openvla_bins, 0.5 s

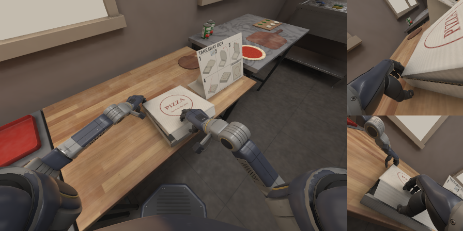R 62 43 569, -20 32 92, -55 -82 17, 50, tips 15 17 124, 21 78 126, 4 85 125, -12 78 122, -27 80 110. L -187 -49 737, 9 29 95, -23 94 -26, 50, tips 15 -15 125, 21 -80 126, 4 -80 125, -13 -80 122, -27 -81 109. Base. Head 0 54. Camera 602, 0 -59 -81

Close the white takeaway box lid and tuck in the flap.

126 125 128 128 128 128 108 128 131 128 128 124 128 128 125 128 128 126 128 128 125 128 129 129 127 128 128 128 132 128 128 128 128 128 128 128 128 128 128 128 128 128 128 128 128 128 128 128 128
